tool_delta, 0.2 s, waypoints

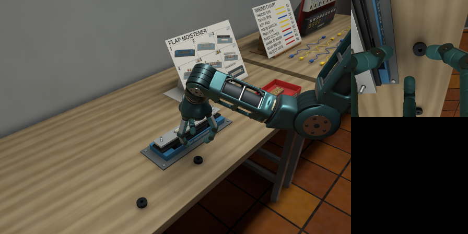R 40 506 623, 2 100 0, 21 0 -98, 52, tips 0 -34 152, 29 17 152, -31 18 152. Base. Camera 590, -3 56 83, 100 5 0

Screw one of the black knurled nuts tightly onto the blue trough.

R502524524500499483497t500502500i498499500m502499500 B500500500
